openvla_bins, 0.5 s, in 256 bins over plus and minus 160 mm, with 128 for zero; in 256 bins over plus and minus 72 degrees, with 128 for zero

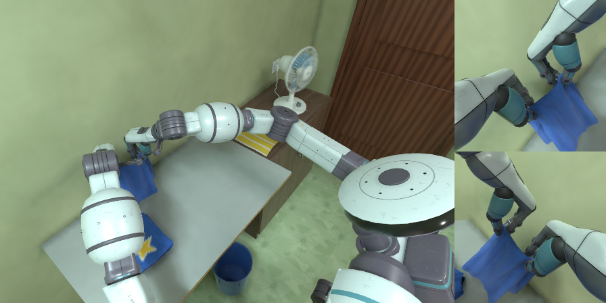R -340 17 1039, -23 61 75, -91 -42 6, 0, tips 22 43 154, 33 64 155, 5 62 155. L -418 68 982, -18 56 81, 45 78 -44, 1, tips 21 -40 154, 29 -61 154, 4 -61 154. Camera 970, 0 -73 -69

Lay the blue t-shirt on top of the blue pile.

97 155 103 131 126 132 0 128 128 128 128 128 128 128 128 128 96 155 103 132 126 131 0 128 128 128 128 128 128 128 128 128
